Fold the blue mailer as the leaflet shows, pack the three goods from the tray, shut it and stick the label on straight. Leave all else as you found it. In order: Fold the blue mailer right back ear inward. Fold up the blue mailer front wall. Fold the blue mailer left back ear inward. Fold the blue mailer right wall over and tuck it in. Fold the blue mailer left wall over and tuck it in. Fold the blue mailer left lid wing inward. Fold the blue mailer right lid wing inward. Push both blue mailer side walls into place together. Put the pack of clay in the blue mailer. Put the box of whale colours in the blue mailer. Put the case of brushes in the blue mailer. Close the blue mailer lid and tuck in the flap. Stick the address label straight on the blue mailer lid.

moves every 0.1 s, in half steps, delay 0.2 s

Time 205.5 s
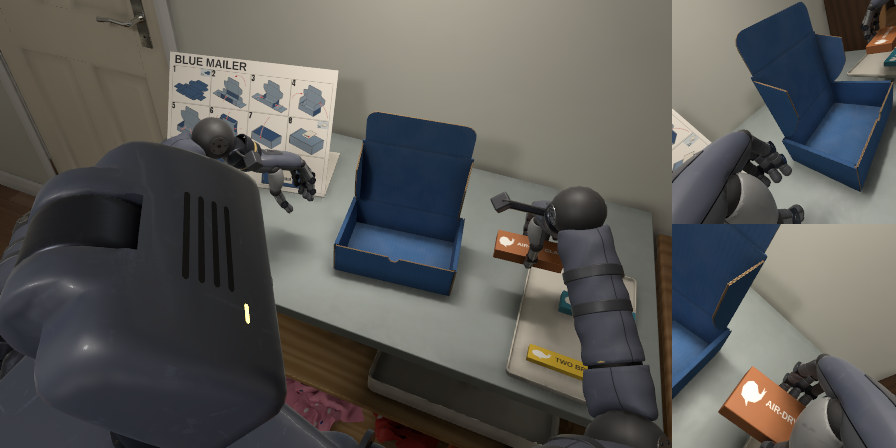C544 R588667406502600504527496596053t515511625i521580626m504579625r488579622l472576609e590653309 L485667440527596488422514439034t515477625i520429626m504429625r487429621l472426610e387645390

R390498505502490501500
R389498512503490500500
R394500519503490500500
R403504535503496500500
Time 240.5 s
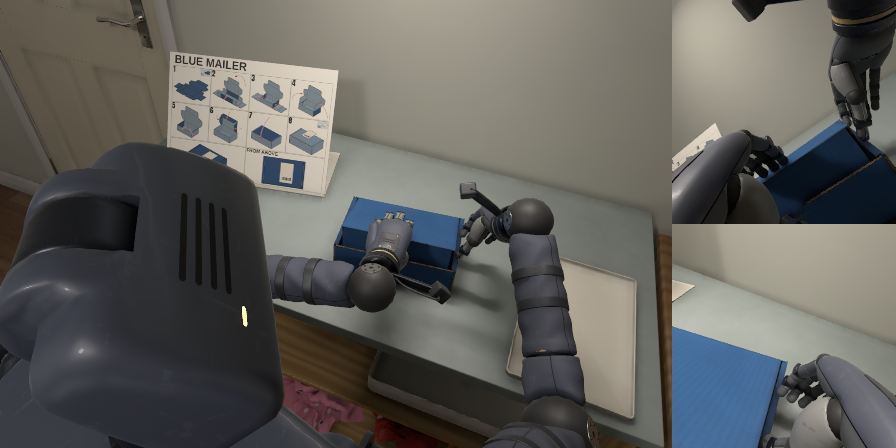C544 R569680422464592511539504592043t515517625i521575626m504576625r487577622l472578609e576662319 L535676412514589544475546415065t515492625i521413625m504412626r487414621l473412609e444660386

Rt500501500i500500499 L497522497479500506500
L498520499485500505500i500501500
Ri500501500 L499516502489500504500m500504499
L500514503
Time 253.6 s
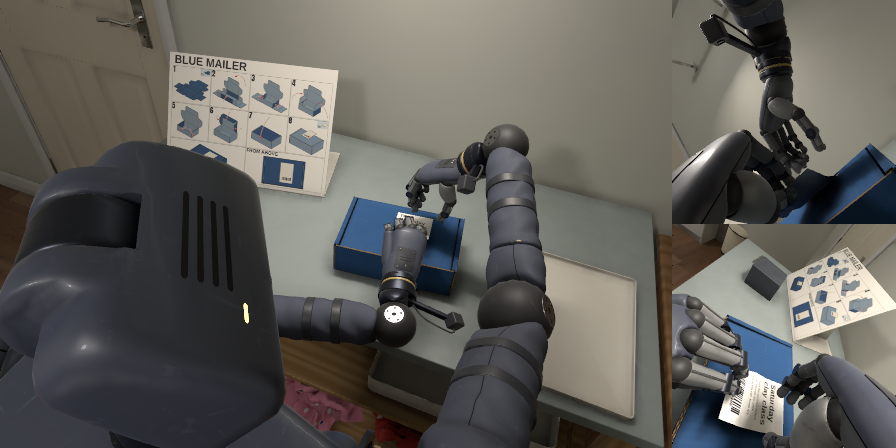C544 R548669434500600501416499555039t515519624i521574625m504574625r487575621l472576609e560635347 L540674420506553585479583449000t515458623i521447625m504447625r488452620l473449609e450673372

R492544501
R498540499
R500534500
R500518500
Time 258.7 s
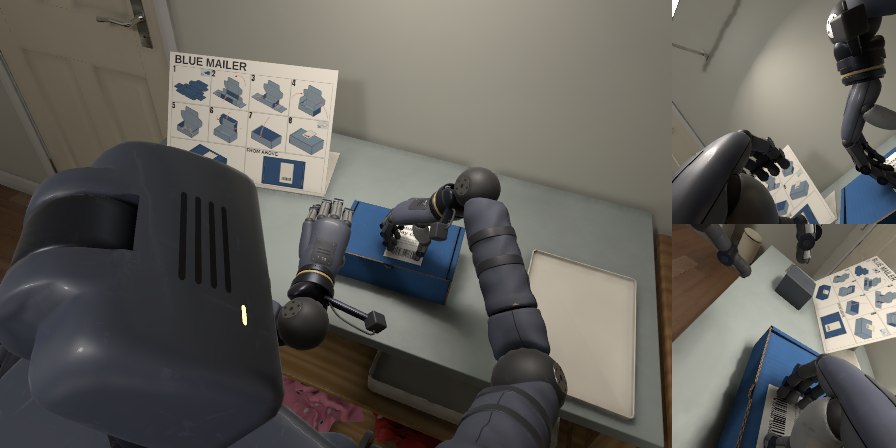C544 R538680417500600501416500554039t514519624i521573625m504574625r487575621l472576609e568655333 L502654404506559581477580444053t515487624i521420625m503419625r487419621l472417610e423678375

Ri500501500m500501501
hold
R501498498t502492500i500510500m500509501r500508500l501506500
R503468500t502487500i501515500m500516501r500511500l501511500
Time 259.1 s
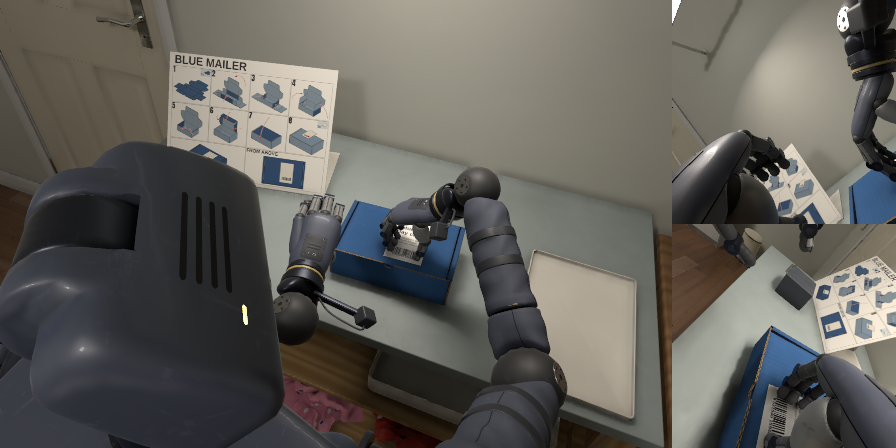C544 R538680417500600501416500554039t514519624i521574625m504574625r487575621l472576609e568655333 L501653405506558581477580444053t515487624i521420625m503419625r487419621l472417610e422678375

R514440496i500511500m500517500
R534432485t499494500i500504500m500506499l500505500
R552444474t499499500m500499499l500502500
R564456468i500499500m500496500
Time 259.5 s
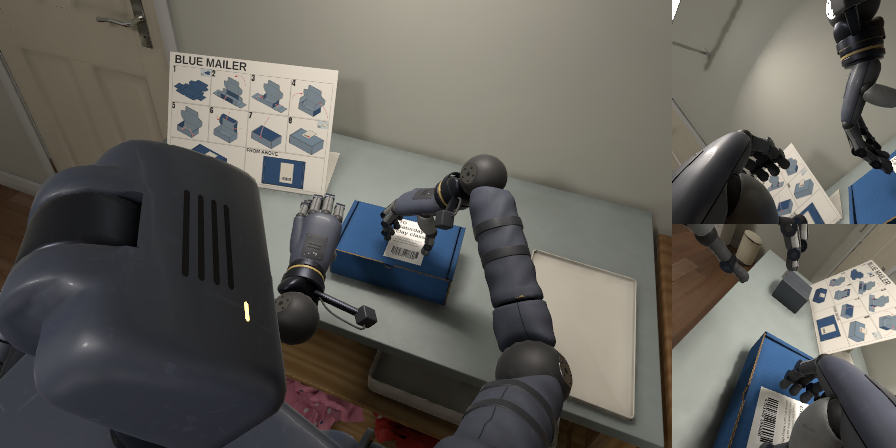C544 R541670416500600500416500554066t516507625i521587625m504590625r487585621l473587609e571651333 L501654405505559581477580444053t515487624i521420625m503419625r487419621l472417610e422678375

R570466468
R573468468
R573466468
R571466467 L498500499
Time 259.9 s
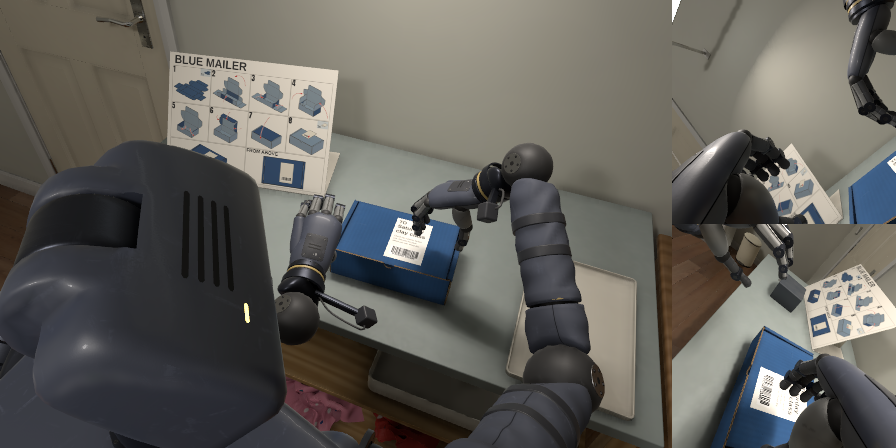C544 R556662409500600500416500554063t515508625i521586625m504586625r487585621l473588609e579648328 L501654405505559581477580444053t515487624i521420625m503419625r487419621l472417610e422678375

R558472473
R529486485
hold
hold
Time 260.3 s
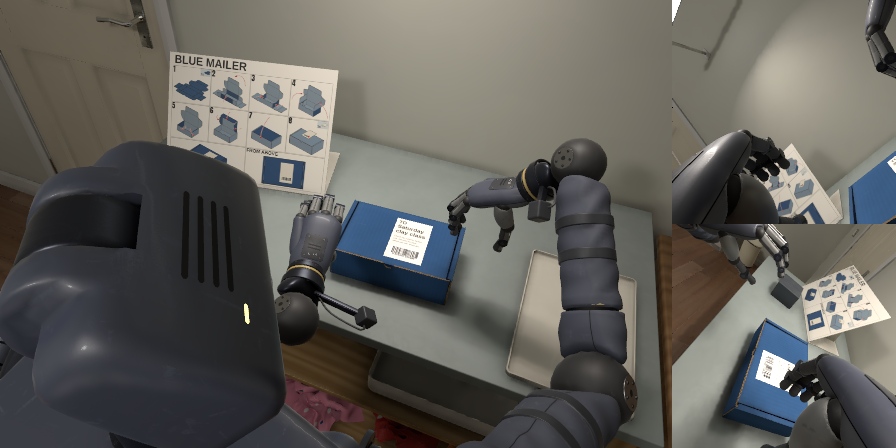C544 R568656404500600501416500554063t515508625i521586625m504586625r487585621l473588609e584644324 L501653405505559581477580444053t515487624i521420625m503419625r487419621l472417610e422678375

hold
R500500500
hold
hold
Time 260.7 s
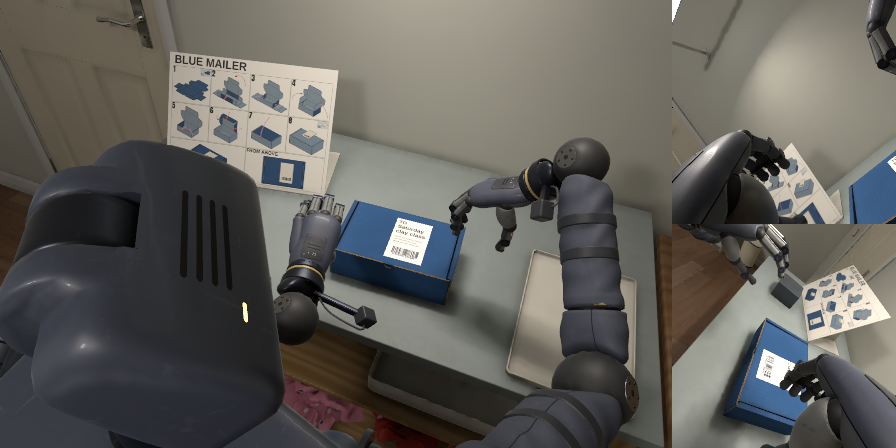C544 R567656404500600500416500554063t515508625i521586625m504586625r487585621l473588609e584644325 L501654405505559581477580444053t515487624i521420625m503419625r487419621l472417610e422678375

hold
R500500500
hold
hold
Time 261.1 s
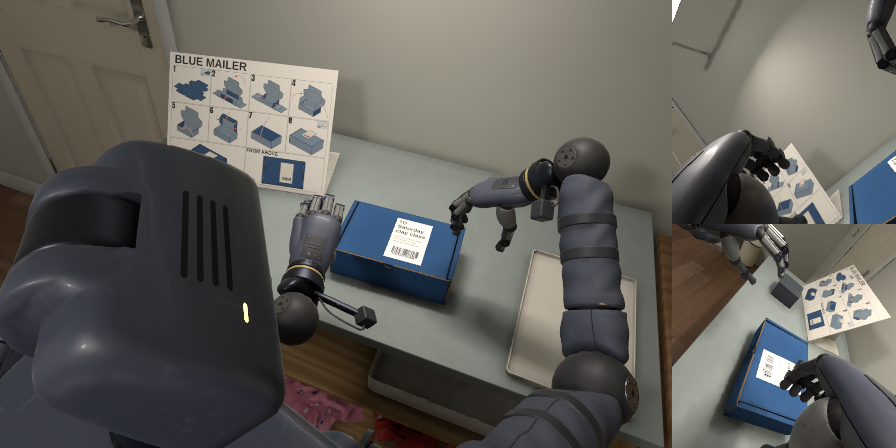C544 R567656404500600500416500554063t515508625i521586625m504586625r487585621l473588609e584644325 L501654405505559581477580444053t515487624i521420625m503419625r487419621l472417610e422678375

hold
hold
hold
hold
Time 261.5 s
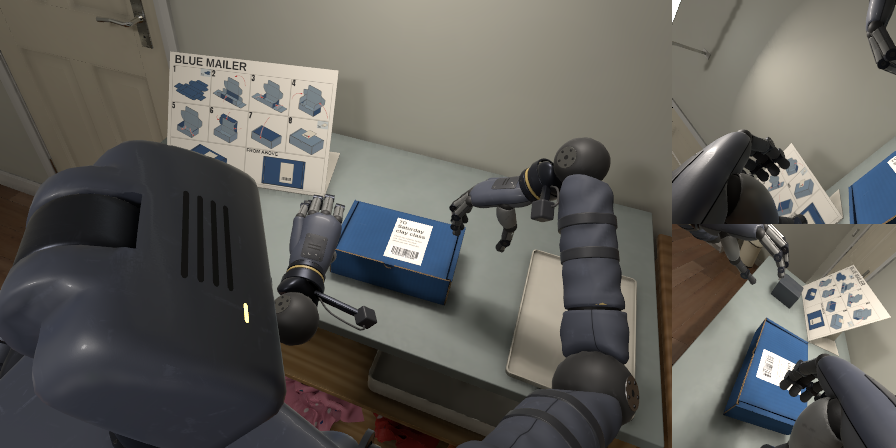C544 R567656404500600500416500554063t515508625i521586625m504586625r487585621l473588609e584644325 L501654405505559581477580444053t515487624i521420625m503419625r487419621l472417610e422678375

done
